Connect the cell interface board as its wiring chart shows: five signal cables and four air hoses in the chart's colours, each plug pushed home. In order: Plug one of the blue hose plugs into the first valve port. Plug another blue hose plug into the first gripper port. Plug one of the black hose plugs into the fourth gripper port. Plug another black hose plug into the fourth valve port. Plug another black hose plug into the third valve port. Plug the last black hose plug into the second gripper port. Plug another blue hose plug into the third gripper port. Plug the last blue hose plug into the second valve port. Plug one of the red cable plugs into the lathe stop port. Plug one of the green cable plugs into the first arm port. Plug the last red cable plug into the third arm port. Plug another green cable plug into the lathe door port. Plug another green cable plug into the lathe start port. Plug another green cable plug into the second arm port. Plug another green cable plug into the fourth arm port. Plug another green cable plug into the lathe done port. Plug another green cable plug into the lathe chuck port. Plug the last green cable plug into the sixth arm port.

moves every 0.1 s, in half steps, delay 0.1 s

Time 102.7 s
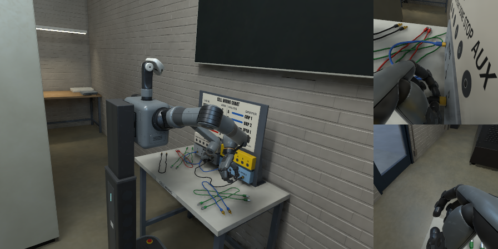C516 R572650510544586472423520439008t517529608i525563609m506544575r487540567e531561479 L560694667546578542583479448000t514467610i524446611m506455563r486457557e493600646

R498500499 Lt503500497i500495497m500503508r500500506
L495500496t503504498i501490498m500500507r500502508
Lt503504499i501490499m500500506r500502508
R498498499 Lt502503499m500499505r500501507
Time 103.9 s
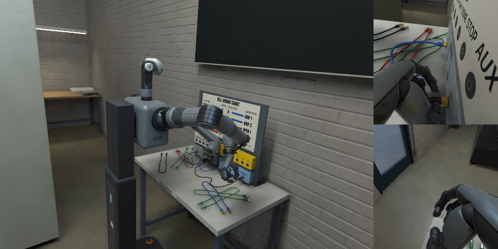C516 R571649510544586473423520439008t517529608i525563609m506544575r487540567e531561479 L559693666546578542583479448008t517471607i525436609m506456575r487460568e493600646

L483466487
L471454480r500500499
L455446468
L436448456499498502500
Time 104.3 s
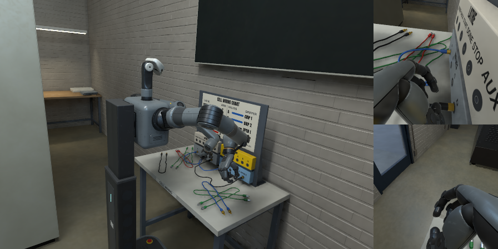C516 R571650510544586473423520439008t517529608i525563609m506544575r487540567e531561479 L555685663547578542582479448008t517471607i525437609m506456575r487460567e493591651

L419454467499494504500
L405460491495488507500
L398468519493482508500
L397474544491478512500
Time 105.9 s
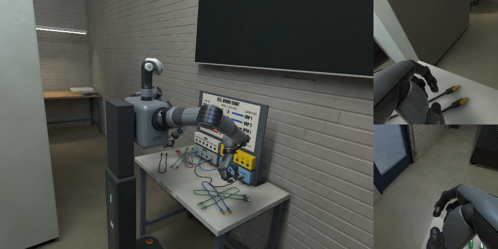C516 R571650510544586473423520439008t517529608i525563609m506544575r487540567e532561479 L474684699502595532600496506008t517471607i525437609m506456575r487460567e446572693

L495542502
L503518497
L503502499
hold
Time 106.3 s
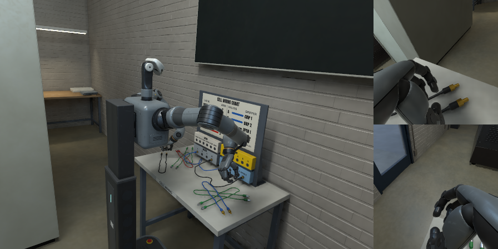C516 R572650510544586473423520439008t517529608i525563609m506544575r487540567e531561479 L473691700501595531600497507008t517471607i525437609m506456575r487460567e447579693

hold
L501522520499502513500t500503500i500496500
L505544536498504523500
L507550533498504523500
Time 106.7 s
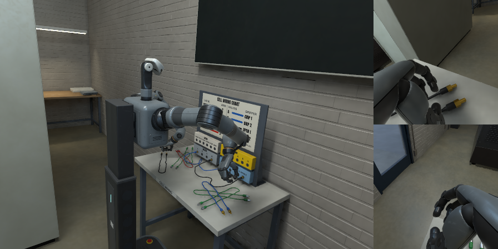C516 R571649510544586473423520439008t517529608i525563609m506544575r487540567e532561479 L472694703496595531600503506011t517473607i526434609m506456575r487460567e449581693

L505544521499504515500
L501538509
L499530502
L500516500502500501500
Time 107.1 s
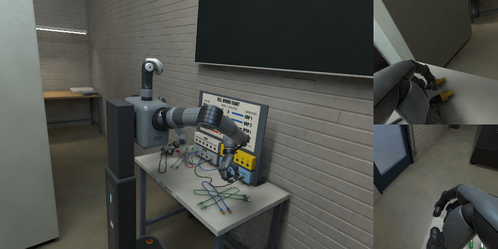C516 R571650510544586473423520439008t517529608i525563609m506544575r487540567e531561479 L473704707487595530599512504013t517474607i526433609m506456575r487460567e456592689

L500506500
Lt500501501
hold
Lt500499501i500502500
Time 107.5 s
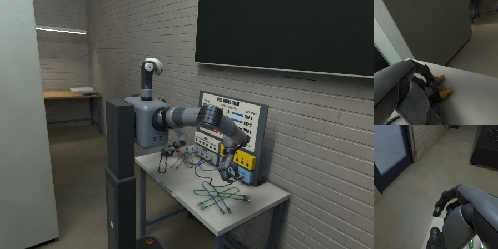C516 R571650510544586473423520439008t517529608i525563609m506544575r487540567e532561479 L473705707487594530599512504013t517473607i526433609m506456575r487460567e456594689

L497502501500500496500t500496501i500504500
L498504499500500494500i500504501
L497504501501500492500i500505500
L497502501499500491500i500505500
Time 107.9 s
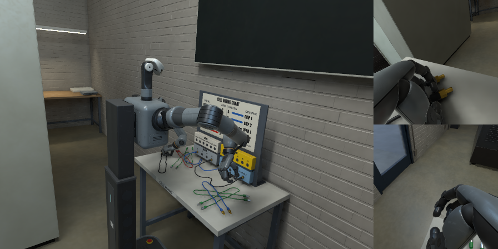C516 R571650510544586473423520439008t517529608i525563609m506544575r487540567e532561479 L473705707490595531600509504007t518470607i525436609m506456575r487460567e455593689

L498502499499500491500t500499501i500505500
L498502499501500492500t500499500i500505500
L498502499501500492500t500498500i500505500
L498502499501500492500t500501500i500501500
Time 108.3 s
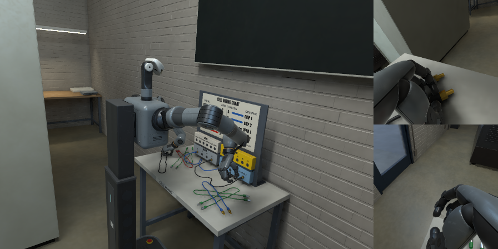C516 R571649510544586473423520439008t517529608i525563609m506544575r487540567e532561479 L473705707497595531600502504003t518469608i525442609m506456575r487460567e453591691

L500502500501500492500t500497499i500503498m500500499r500500499
L500502500498500493500t500497498m500500498r500500498
Lt500495498i500504498m500500497r500500498
L502502501r500500498
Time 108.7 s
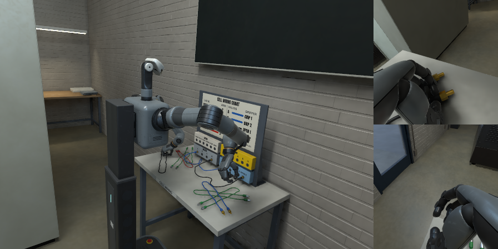C516 R571650510544586473423520439008t517529608i525563609m506544575r487540567e532561479 L473705707502595531600497504003t517469607i525443608m506456574r487460566e451590692

hold
R501500498 Lt501496499m500500499
hold
hold
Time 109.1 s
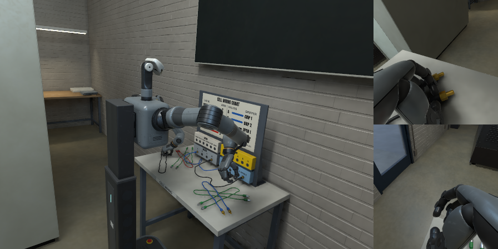C516 R571650509544586473423520439008t517529608i525563609m506544575r487540567e531561479 L473705707502595531600497505002t517468607i525443608m506456572r487460564e451590692

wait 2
L500482500
L500458500
R499500502 L499438502
L500426500t501495498i500504498m500500499r500499499
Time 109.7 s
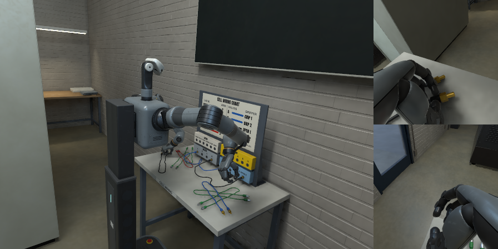C516 R571650510544586473423520439008t517529608i525563609m506544575r487540567e531561479 L474701707502595530600496504001t517467607i525444608m506456572r487460564e449586693

L509418493503504499500i500505498m500500498r500499498
L518416486503506499500t501494498m500500498
L532416474504510500500t501493498i499506497m500500498r500500498e502444494
L542420463504516500500t501492497i499507496
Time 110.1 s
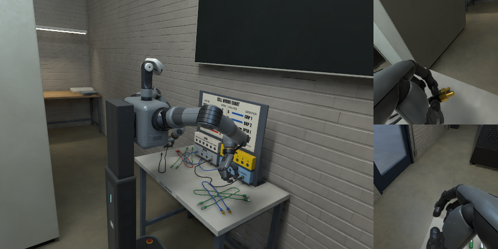C516 R571650510544586473423520439008t517529608i525563609m506544575r487540567e532561479 L475684705504595532600495502000t517467607i525444609m506456570r487459562e444574694

L555426452506522500500i499508496
L564430445507524498500t501491496i499509495
L572440440508526497500t502491496i499510495
L577452440508526497500t502490495i499510494m500500499r500499499
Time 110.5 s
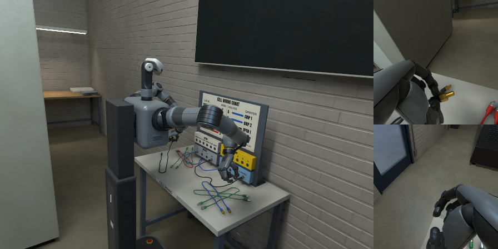C516 R571650510544586473423520439008t517529608i525563609m506544575r487540567e532561479 L487667695510593535599494486000t517467607i525444609m506456569r487459561e448564691

L584472438508528497500t502489495m500500498r500499498
L588492438508530495500t502491496i499509494m500500497r500499497
L589516442508530495500m500500497e581518456
L589536446508530495500t502490496i499510494r500499498e581530452
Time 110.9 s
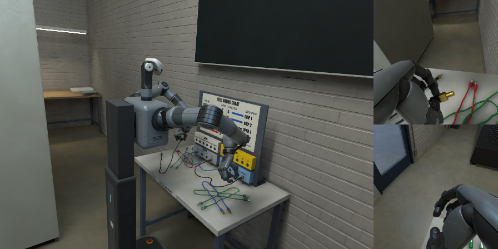C516 R571650510544586473423520439008t517529608i525563609m506544575r487540567e532561479 L505660681521590537593493465000t517467607i525444609m506456567r487458559e462562685

L585550451507528494500m500499498e575542450
L581558456505526493500t503488494i499512492e568544447
L575564467505522493500t503486493i499514491r500500499e555550451
L566566478504518495500t503485493
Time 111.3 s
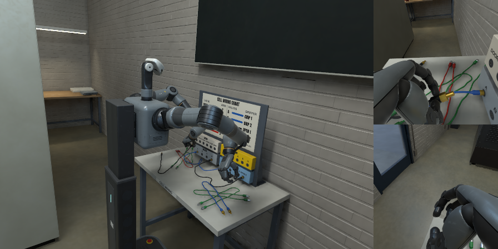C516 R571650510544586473423520439008t517529608i525563609m506544575r487540567e531561479 L524670670532588537584492446000t517466607i525444610m506455564r486457557e479570673

L554564493501512496500t503484492i499516490
L542564508501508498500i499516489m500500501r500500501
L532562517t504483491i499517488
L526558521
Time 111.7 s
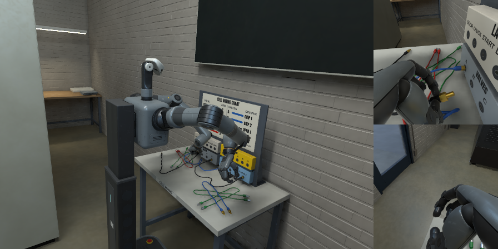C516 R571650510544586473423520439008t517529608i525563609m506544575r487540567e532561479 L537684668537586535578492438000t517466608i525445610m506455564r486457557e486583665

L520548521t504482490i499518487
L514538514
L508520507
Lt503482491m500500499r500500499
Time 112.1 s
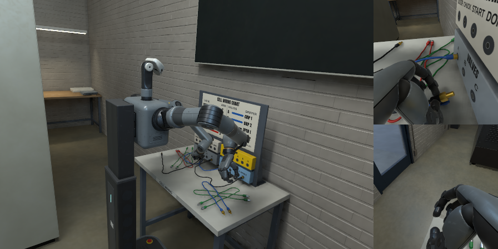C516 R571650510544586473423520439008t517529608i525563609m506544575r487540567e532561479 L542695671537586535578492438000t517466608i525445610m506455565r486457558e488593661

L499500502501500498500t503486494i499514491m500500498
Lt502490496i499511494
Lr500500499
L501500503i499511493
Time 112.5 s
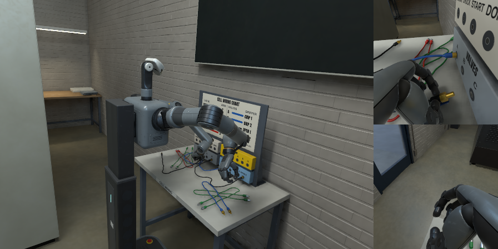C516 R571650510544586473423520439008t517529608i525563609m506544575r487540567e532561479 L542696672537586535578492438000t517466608i525445610m506455563r486457557e488593660

L511504511497504501500t502489495
L519508518497508503500
L523508519499508504500
L523506519499508502500
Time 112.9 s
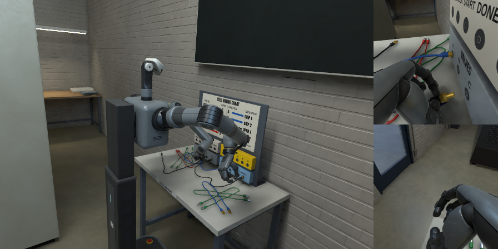C516 R571650510544586473423520439008t517529608i525563609m506544575r487540567e532561479 L545696674537587533576492436000t516466608i525445610m506455563r486457556e488594660

L521502517
L517498513
L509494505498494493500
L504492501499488487500
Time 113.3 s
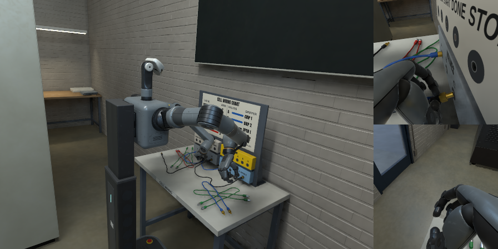C516 R571650510544586473423520439008t517529608i525563609m506544575r487540567e532561479 L549697677538587532574492433000t516466608i525445610m506455563r486457556e488596659

L504488501500484483500t503488494i499513491m500500501
R500500500 L504486501500484483500t504486493i499515490
L506484502500484483500t505484492i499516489
L506482502500486483500t506482491i499518487
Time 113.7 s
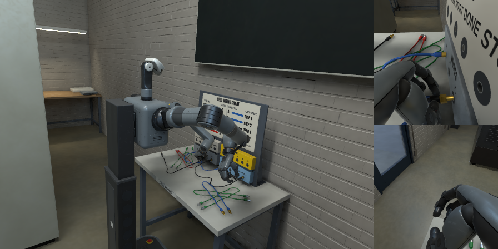C516 R571650510544586473423520439008t517529608i525563609m506544575r487540567e532561479 L549695677543583535579484441000t514466608i525445610m506455563r486457556e487595660

L504486501500492489500t507480489i499520485
Lt507479488i498521484
hold
hold
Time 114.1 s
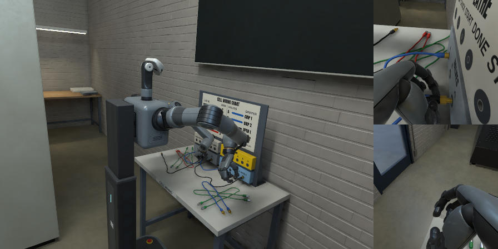C516 R571650510544586473423520439008t517529608i525563609m506544575r487540567e532561479 L549694677547580537582477447000t513465608i525445611m506455564r486457556e487594662

hold
hold
L509494505
L513494509
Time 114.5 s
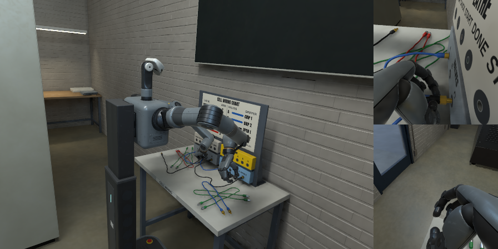C516 R571650510544586473423520439008t517529608i525563609m506544575r487540567e532561479 L550694677546580537582477447000t512464608i525445611m506455564r486457556e487594662

L517494511
L520494510
R502500501 L521494508
L521494506
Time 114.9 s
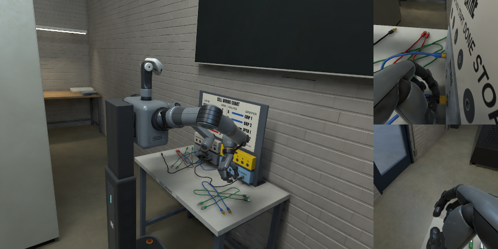C516 R571649510544586473423520439008t517529608i525563609m506544575r487540567e532561479 L551693679546580537582478447000t512464608i525444611m506455564r486457556e487595660

R503500499 L518494505
hold
L518494505
hold
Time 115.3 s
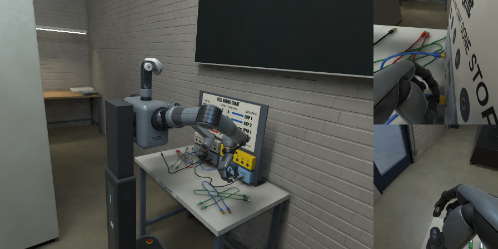C516 R571649510544586473423520439008t517529608i525563609m506544575r487540567e531561479 L552693679546580538582478447000t512464608i525444611m506455564r486457556e487596660

hold
L510496502
L504498501
L498498499
L495498496
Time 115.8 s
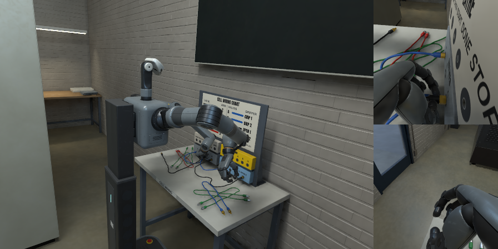C516 R571649510544586473423520439008t517529608i525563609m506544575r487540567e531561479 L552693679546580538582477447000t512464608i525444611m506455564r486457556e487595660

R500500500 L494498498
hold
R498500499
hold
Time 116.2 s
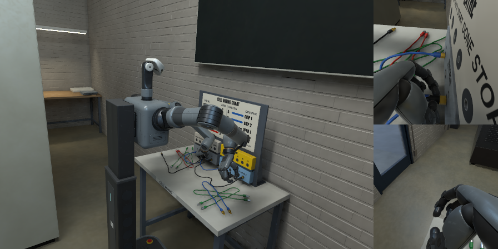C516 R571649509544586472423520439008t517529608i525563609m506544575r487540567e531561478 L552694679547580537581477447000t512464608i525445611m506455564r486457556e487594661

R500500500 Lr500500501
Lt508485491i499516488m500501502r500501503
Lt506497497i500503495m500500506r500503506
Lt504506499i501493497m500501510r500501507
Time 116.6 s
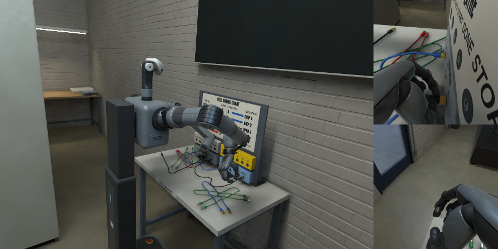C516 R572650510544586472423520439008t517529608i525563609m506544575r487540567e532561479 L552694679547580537581477447000t512464608i525445611m506456565r487458558e487594661

Lt504507500i501491498m500501508r500500507
L496498499t505506499i501492499m500500505r500500508
Lt502503500i500497500r500500506
Lr500500504
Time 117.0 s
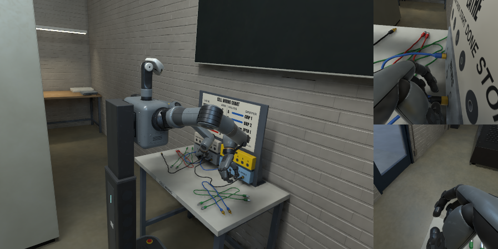C516 R571649510544586473423520439008t517529608i525563609m506544575r487540567e532561479 L551693678547580538581477447009t518471607i526436608m506456574r487460567e487594661

hold
Lt499499500
R498498499 L500498500
L500496500r500500499
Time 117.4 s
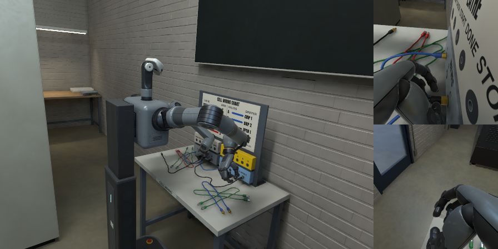C516 R572650510544586473423520439008t517529608i525563609m506544575r487540567e532561479 L551693678547580538582477447009t517471607i526436608m506456575r487460569e487594661

R498500499 L500494500
L496486499
L490474494r500500499
L478460485r500500498
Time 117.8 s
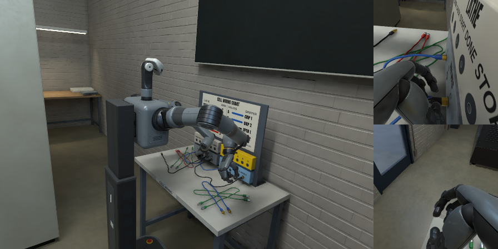C516 R571650510544586473423520439008t517529608i525563609m506544575r487540567e531561479 L550691678547580538581477447008t517471607i526436608m506456575r487460568e487593662

L467452474
L450450464500498500500
R499498502 L432454459499496502500
L416460472499490504500
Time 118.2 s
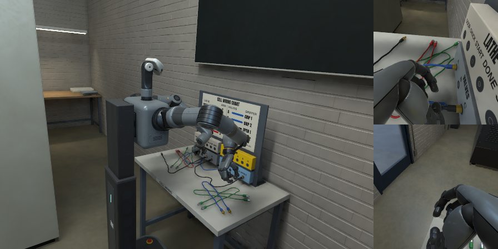C516 R571650510544586473423520439008t517529608i525563609m506544575r487540567e531561479 L541681671547580538582477447008t517470607i526436608m506456575r487460567e485582667

L407464492497482507500
R500500500 L399470517494474510500
L398478536491468512500
L398486547491464513500
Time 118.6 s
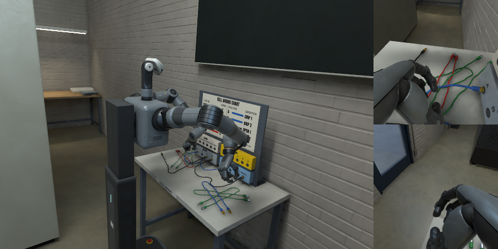C516 R571650509544586473423520439008t517529608i525563609m506544575r487540567e532561479 L521673671537583541589480460008t517470607i526436608m506456575r487460566e478573675

L399490551491462513500
L400498554489462513500
L399506556489462511500
L400514554488462510500
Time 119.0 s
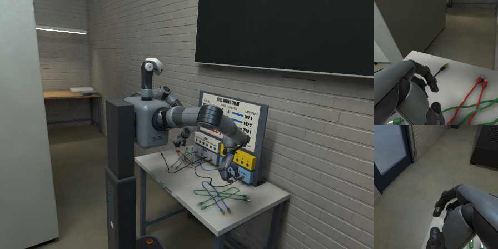C516 R571650510544586473423520439008t517529608i525563609m506544575r487540567e532561479 L498672683518589542598486488008t517470607i526436608m506456575r487460566e463570686

L401520552486464509500e426500530
L401526552488464508500
L405532551488466508500
L416544545489470506500
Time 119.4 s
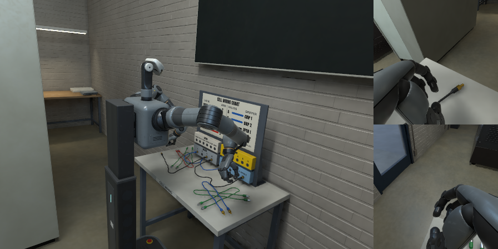C516 R571649510544586473423520439008t517529608i525563609m506544575r487540567e531561479 L476677694502593536598492516008t517470607i526436608m506456575r487460566e447570693

L433554536492476505500
L462556520495486502500
L489550506
L501530498
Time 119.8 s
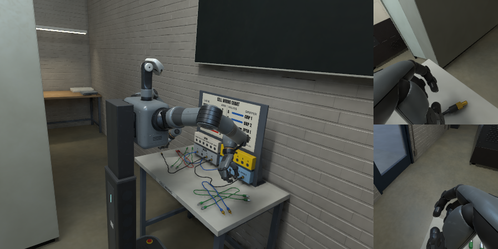C516 R571649510544586473423520439008t517529608i525563609m506544575r487540567e531561479 L464689701494595530595496531008t517470607i526436608m506456575r487460566e439577695

hold
hold
hold
L495524518500502500500t500504500i500497500
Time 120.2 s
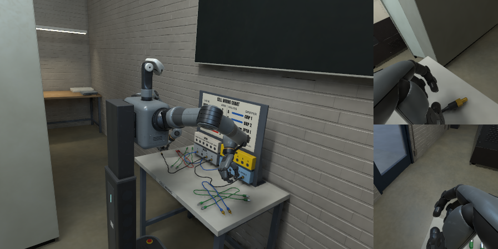C516 R571650510544586473423520439008t517529608i525563609m506544575r487540567e531561479 L464691700494595531595496530008t517470607i526436608m506456575r487460566e440579695

L494548532
L496554528500502500500
L497546518
L496538509500502500500
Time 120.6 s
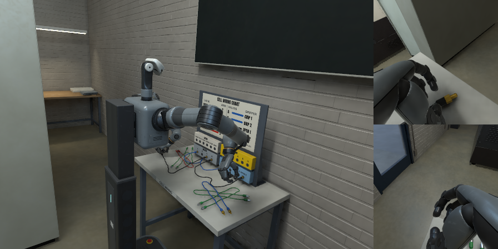C516 R571649510544586473423520439008t517529608i525563609m506544575r487540567e531561479 L464701706494595531596496529013t517474607i526433608m506456575r487460566e442585695

L497532501
L500518500
L500506500
hold
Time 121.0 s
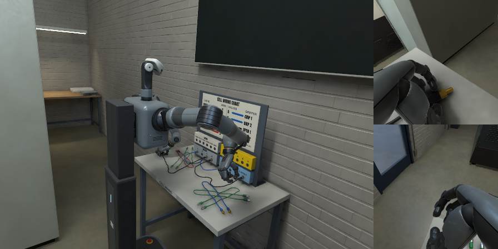C516 R571649509544586473423520439008t517529608i525563609m506544575r487540567e531561479 L463706706494595531596496529013t517474607i526433608m506456575r487460566e444590694

Lt500501501
Lt500498501i500502500
L497500501t500496501i500504500
L497498501i500504501
L497498501i500504501
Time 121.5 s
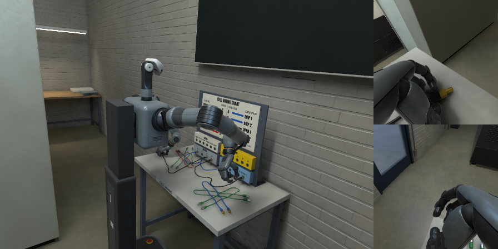C516 R571650509544586473423520439008t517529608i525563609m506544575r487540567e531561479 L463706706495595531596496529009t518472607i526436608m506456575r487460566e444590694

Lt500498500i500505500
Li500505500
Lt499498500i499505500
Lt500502500i500501500
